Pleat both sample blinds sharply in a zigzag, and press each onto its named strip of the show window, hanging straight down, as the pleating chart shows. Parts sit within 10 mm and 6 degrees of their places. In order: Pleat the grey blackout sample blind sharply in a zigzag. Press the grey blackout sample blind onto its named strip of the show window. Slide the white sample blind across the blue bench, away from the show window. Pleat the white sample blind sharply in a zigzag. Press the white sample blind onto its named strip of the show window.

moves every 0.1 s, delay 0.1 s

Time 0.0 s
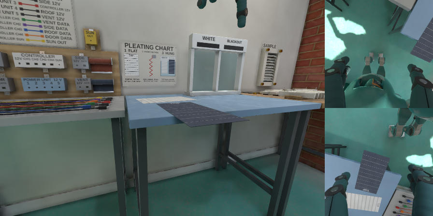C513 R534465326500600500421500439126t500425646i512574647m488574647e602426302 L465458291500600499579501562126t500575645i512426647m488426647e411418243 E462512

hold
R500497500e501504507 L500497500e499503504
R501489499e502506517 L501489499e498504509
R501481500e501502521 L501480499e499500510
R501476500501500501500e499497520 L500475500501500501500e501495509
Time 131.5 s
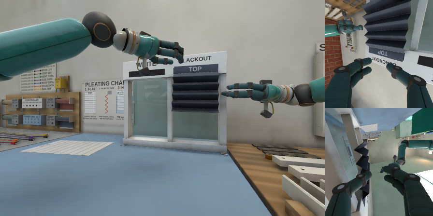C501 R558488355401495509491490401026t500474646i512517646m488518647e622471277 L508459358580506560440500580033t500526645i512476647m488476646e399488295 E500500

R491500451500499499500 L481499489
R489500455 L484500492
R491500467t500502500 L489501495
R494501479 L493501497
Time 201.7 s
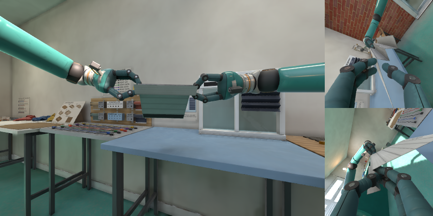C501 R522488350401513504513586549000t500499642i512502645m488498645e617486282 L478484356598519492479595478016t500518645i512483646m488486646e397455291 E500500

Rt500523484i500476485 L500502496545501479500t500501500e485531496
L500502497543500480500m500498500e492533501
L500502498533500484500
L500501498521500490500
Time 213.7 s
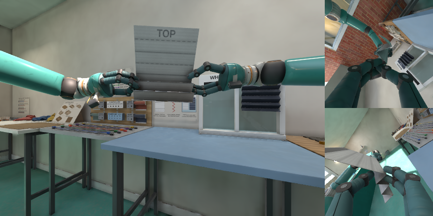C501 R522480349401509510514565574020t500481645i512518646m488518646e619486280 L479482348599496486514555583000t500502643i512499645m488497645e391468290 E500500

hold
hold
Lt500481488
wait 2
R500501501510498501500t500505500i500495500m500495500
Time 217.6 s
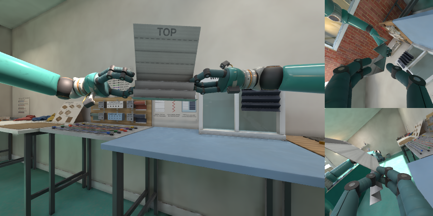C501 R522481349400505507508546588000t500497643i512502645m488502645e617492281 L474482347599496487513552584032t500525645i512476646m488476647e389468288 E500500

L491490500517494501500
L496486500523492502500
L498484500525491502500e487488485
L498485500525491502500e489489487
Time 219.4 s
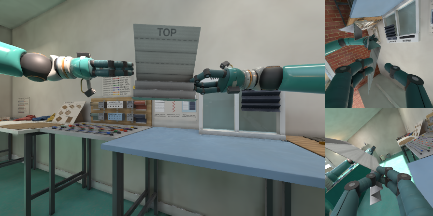C501 R522481350400505507508546588000t500497643i512502645m488502645e617492281 L474471346596491527472459587023t500520645i512480646m488481647e374468271 E500500

L512499499510495499500t500496500i500504500m500505500
L512500500t500496500i500504500m500505500e504501506
L508500500t500496500i500504500m500505500
Lt500496500i500504500m500505500
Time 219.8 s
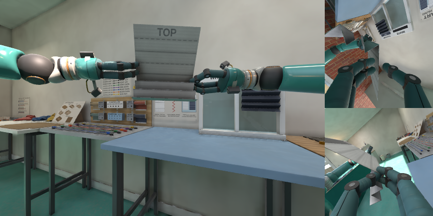C501 R522481350400504507508546588000t500497643i512502645m488502645e617492281 L478470346595488530468451581013t500516645i512484646m488487647e374471272 E500500

Lt500496500i500504500m500505500
Lt500496500i500504500m500505500
Lt500496500i500504500m500505500
Lt500496500i500504500m500505500
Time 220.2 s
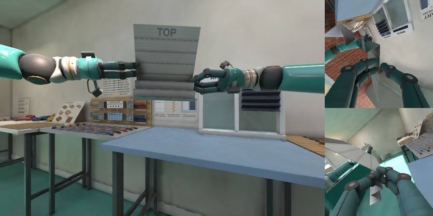C501 R522481350400505507508546588000t500497643i512502645m488502645e617492281 L478470346595488530468452581003t500511645i512489646m488492647e374471272 E500500

Lt500496500i500504500
L500500501497500500500t500501500i500504500m500500499
R500501500t500518489i500483490m500485492 L500500501493500500500i500504500m500500499
R500501500499500499500 L500500503487500500500t500495498i500502499m500505498
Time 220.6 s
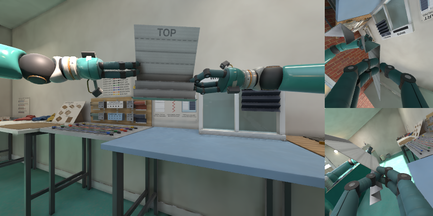C501 R522481350400505507509546588000t500497643i512502645m488502645e617492281 L478470346595489531468456584001t500511646i512493647m488493647e374470272 E500500

R500502500 L500500504480500499500t500481491i500510495m500515494
R500502501498500500500 L500501506471500499500t500470483i500520489m500524488
R500504501497500500500 L500501507465500499500t500468478i500525485m500527484
R500504501497501499500t500520488i500481489m500484491 L500502509458499499500
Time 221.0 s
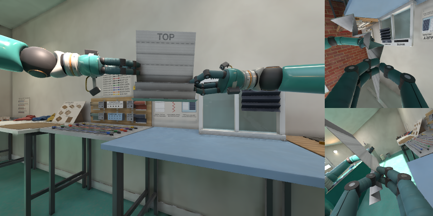C501 R522482350400506507509549587000t500497643i512503645m488502645e617492281 L478471349595501532468492594000t500507645i512494645m488495646e376461272 E500500

R500504501497501499500t500522486i500479488m500482490 L500504511453499499500
R500504501497500499500t500525483i500477486m500479488 L500506512449499499500i500523487
R500505502496500500500t500526482i500476485m500478487 L500508511447499500500e524467514
R499505502496501500500 L500510511445499500500e528471517
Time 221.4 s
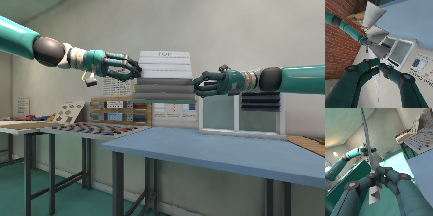C501 R522484351401507508510553584000t500498643i512502645m488502645e617491281 L478474353595521525468557575000t500507645i512495645m488495646e384448277 E500500

R500505501497501499500m500479487 L500512510445499499500e531480521
R500505501497500499500 L500514508447499499500e531490523
R500503502497500499500 L500513507450499500500e530497523
R499503502497500499500m500480488 L500512505454499500500e528503523
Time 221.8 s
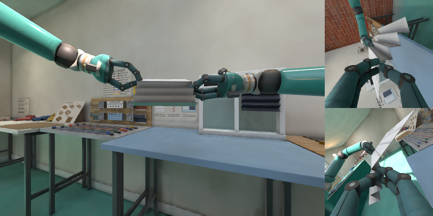C501 R522486351401509508512557581000t500498643i512502645m488502645e617491281 L478479356595532504468594513000t500507645i512495645m488495646e397442286 E500500

R500503501497500500500t500520487i500481488m500484491 L500512503458499499500e524508520
R500503500497500500500t500518489i500483490m500486492 L500511501465499499500
R500502500 L500508500472500500500
R499501501499501499500 L502505500480500500500
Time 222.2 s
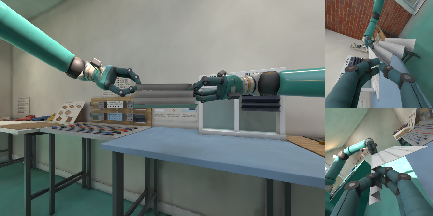C501 R522488351401510508512560579000t500497643i512503645m488502645e617491281 L478483357595528488469588463000t500507645i512495645m488495646e405446293 E500500

Rt500521487i500480488m500484491 L505504500487500500500
R499500500500500500500t500524485i500477486m500482490 L509502499494500500500
Rt500526482i500474484m500480488 L513501499
R497499499 L514500499
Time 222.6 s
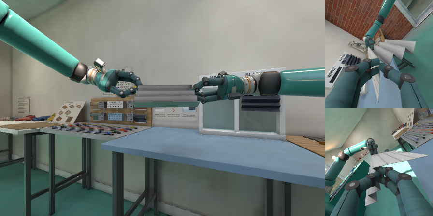C501 R523488352401511509514561578000t500498643i512503645m488501644e617491281 L479484357595526486470583452000t500507644i512495645m488495646e407448295 E500500

L514500499
L512499498503501500500
Rt500526481i500476486m500479488 L511499498507501500500
L510498498510501500500
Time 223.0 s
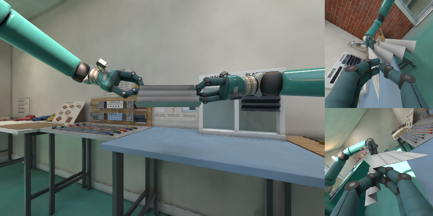C501 R524488352401511509514561578000t500499643i512503645m488501644e618491281 L480484357595527487470585456000t500507644i512495645m488496646e407448295 E500500

L510498497511501500500
L510499497508501500500
hold
L509500498
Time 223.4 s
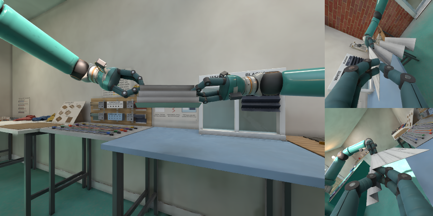C501 R524488352401511509514561578000t500499642i512503645m488501644e618491281 L481484357595528490470589465000t500507644i512495645m488496646e405447294 E500500

hold
Lt500473483i500519490m500522488
L503500498504501500500t500488494i500508496m500510496
L497499498507501500500t500501500i500499500m500499500
L494498499512501501500t500502500i500498500m500498500
L495497499516500501500t500502500i500497500m500497500e491493492
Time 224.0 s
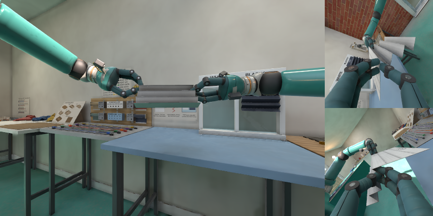C501 R523488352401510509513561578000t500499642i512503645m488501644e617491281 L479483357595529491470591470000t500510645i512494645m488495646e403446292 E500500

L497497499517500500500t500503500i500496500m500496500e491493491
L499498499516500500500t500508500i500490501m500488500
L500499499519502496500t500508500
L500500499524504491500t500505500
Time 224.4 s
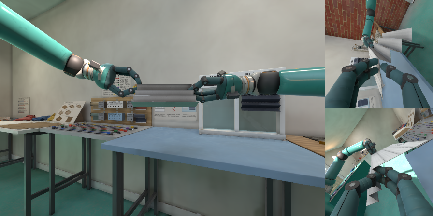C501 R522488352401510508513561578000t500499642i512503645m488501644e617491282 L478482357595530498470595494011t500515645i512487645m488488646e399445289 E500500

L499503498532506486500i500497501m500496501
L500504497541508483500
Re500499500 L500505497545509481500t500501500e494535506
L500504498544509481500e503534510
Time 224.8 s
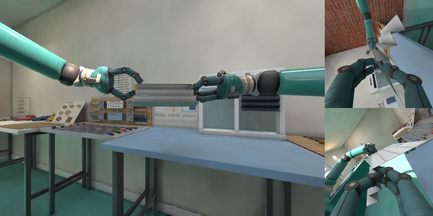C501 R522488352401510508513561578000t500499642i512503645m488501644e617490282 L478483356600510498492589545019t500518645i512482647m488482647e394458290 E500500

L500503499535507485500
L501502499523504490500
L501500499512502494500
hold
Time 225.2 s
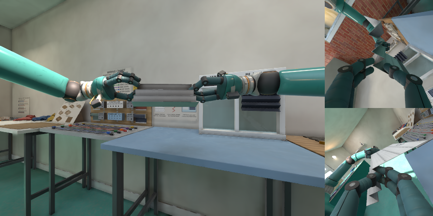C501 R522488352401510508513561578000t500499642i512503645m488501644e617490281 L478484355599492490513560579020t500519645i512482647m488482647e396467294 E500500

hold
hold
hold
L500502499491499501500t500496501i500505500m500505500
L501503498484499501500
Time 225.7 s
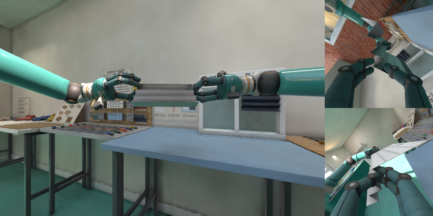C501 R522488352401510508513561578000t500499642i512503645m488501644e617490281 L478484355599492490513563577019t500519645i512483647m488482647e396467293 E500500

L501503498485499500500t500496500i500505500m500506500
L501502499489499500500t500494500i500505500m500506500
Lt500494500i500505500m500506500
L500500500t500495500i500505500m500506500
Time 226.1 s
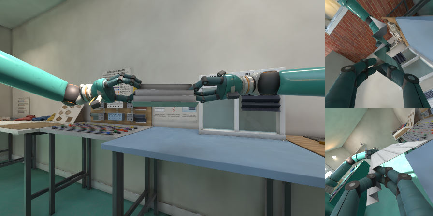C501 R522488352401510508513561578000t500499642i512503645m488501644e617490282 L479485354599490493512575565008t500513646i512488647m488488647e395467292 E500500

Lt500494500i500506500m500506500
Lt500496500i500503500m500503500
Lt500487494i500510496m500510495
Lt500480489i500516492m500516492
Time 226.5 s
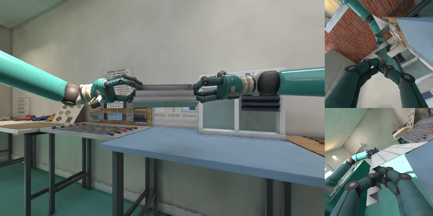C501 R522488352401510508513561578000t500499642i512503645m488501644e617490282 L479485354599490493512575565000t500508646i512493647m488493647e395467292 E500500

Lt500479487i500517491m500518491
Lt500480488i500517491m500517491
hold
hold
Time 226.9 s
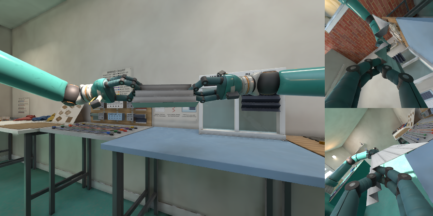C501 R522488352401510508513561578000t500499642i512503645m488501644e617490282 L479485354599490493512575566000t500503643i512497645m488497645e395467292 E500500

Rt500514491i500488494m500489494
Rt500501500i500499500m500499500
R501500500t500499500i500501500m500501500
Rt500498500i500503500m500503500
Rt500497499i500504499m500504499
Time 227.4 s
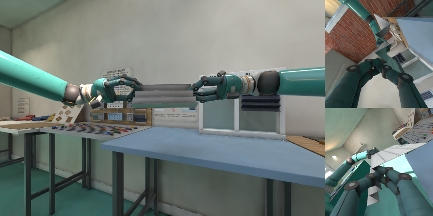C501 R522488352401510508513561578000t500497643i512504646m488503645e617490282 L479485354599490493512575566000t500503643i512497645m488497645e395467292 E500500

Rt500491500i500509500m500510500 Lt500480487i500517491m500518491
Rt500478501i500520500m500522501 Lt500481488i500516491m500516491
Rt500475502i500521500m500524501
Rt500484502i500519500m500522501 Li500515492
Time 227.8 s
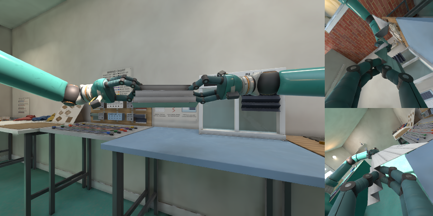C501 R522488352401510508513561578016t500483644i512517646m488516645e617490281 L479485354599490493512575566000t500503643i512497645m488497645e395467292 E500500

Rt500496501i500505501m500507501
Ri500498501m500498501
hold
R501500500m500496500
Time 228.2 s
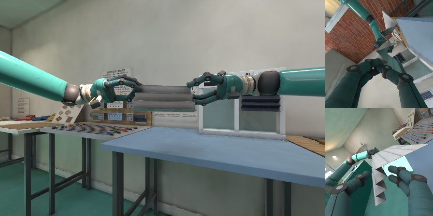C501 R522488352401510508513561578036t500474645i512526646m488527646e617490281 L479485354599490493512575566000t500503643i512497645m488498645e395467292 E500500

R502500500t500501500i500498500
R505500500m500499500
R510500500
R513499502497500501500
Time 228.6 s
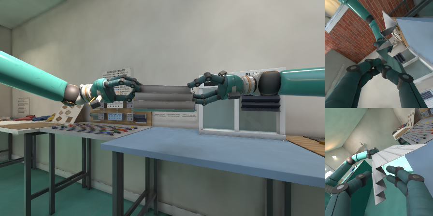C501 R524488352401510508513561578032t500475645i512524646m488524646e618490281 L479485354599490493512575566000t500503643i512497645m488498645e395467292 E500500

R514498504492499502500
R511497507484498504500
R507496511475497505500
R504495514470496506500
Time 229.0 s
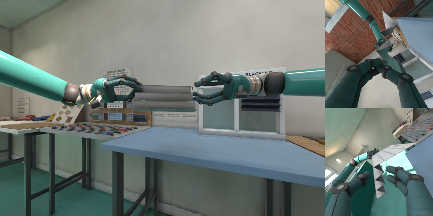C501 R529487354400508505509574567032t500475645i512524646m488524646e616490283 L479485354599490493512575566000t500503643i512497645m488498645e395467292 E500500

R503494515468496507500e483494517
R502495512472497506500
R501496509480498504500
R501499505488498503500
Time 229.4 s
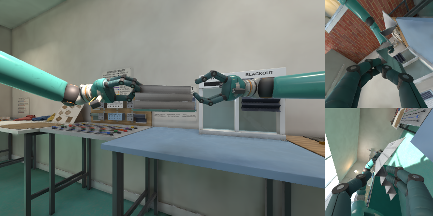C501 R530484359400501499500596529032t500475645i512524646m488524646e610488289 L479485354599490493512575566000t500503643i512497645m488498645e395467292 E500500

hold
R500500500499500500500
hold
hold
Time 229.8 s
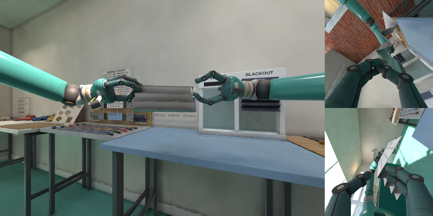C501 R530484360400499497498597522032t500475645i512524646m488524646e609488289 L479485354599490493512575566000t500503643i512497645m488498645e395467292 E500500

hold
R497504505487500507500t500504500i500495500m500495500
R493508509472499515500
R490512511464498520500t500504500i500495500
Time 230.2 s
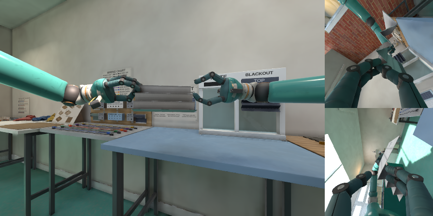C501 R529485362401488498488599502026t500478645i512521647m488521646e606492290 L479485354599490493512575566000t500503643i512497645m488498645e395467292 E500500

R490510510464498520500t500504500i500495500m500495500
R488507506476499513500t500504500i500495500m500495500
R487502501t500504500i500495500
R489500499499500501500t500504500i500495500m500495500
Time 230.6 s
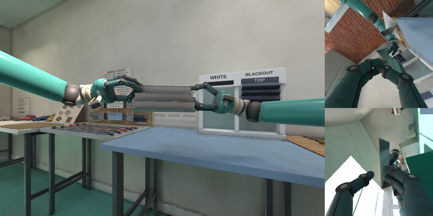C501 R523487365405470504471590468016t500482645i512515647m488516646e602500291 L479485354599490493512575566000t500503643i512497645m488498645e395467292 E500500

R493500500t500504500i500495500m500495500
R497500500t500504500i500495500m500495500 Lt500481489i500516491
Rt500504500i500495500m500495500
Rt500504500i500495500m500495500
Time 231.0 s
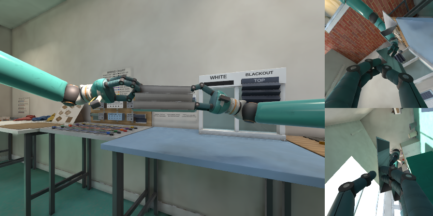C501 R522487364405470504470590468006t500487645i512510647m488511647e602501291 L479485354599490493512575566000t500503644i512497645m488498645e395467292 E500500

Rt500504500i500495500m500495500
Rt500504500i500495500m500495500
R500500500501500500500t500504500 L500500500499500500500
R500499500505500500500t500511495i500491496m500491496e499497502 L500499499498500500500
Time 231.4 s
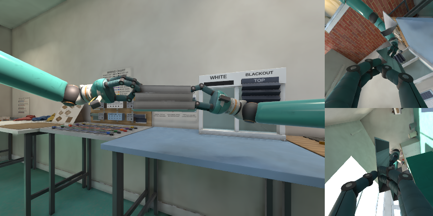C501 R522488364405470504470590469000t500490646i512506647m488507647e602501291 L479485354599490493512575565000t500503644i512497645m488498645e395467292 E500500

R500497499511501500500t500523486i500482489m500482490e496497504 L500498498496500500500
R500495497520501500500t500531477i500474483m500475484 L500497497493501500500
R501492496530501500500t500530479i500475485m500476485 L500496496489501500500
R501491494539501501500t500530479i500475485m500475485 L499497496485501500500t500480487i500517490m500518490
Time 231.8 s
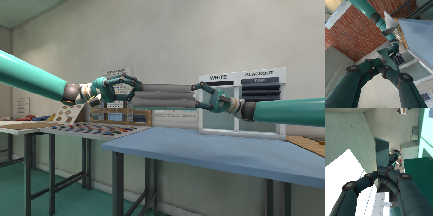C501 R522486363405470496470595496000t500492644i512504646m488505645e598500293 L479484353599490493512581557000t500503644i512498645m488497645e394466292 E500500

R500488492545501501500m500476486 L499494495483501499500t500479486i500518489m500519489
R500488490549502501500 L500493494482501499500t500476484i500520488m500522488
R501489488552502501500 L500493494481502499500t500475483i500521487m500523487e498491497
R501490486551501501500 L500494495482502499500
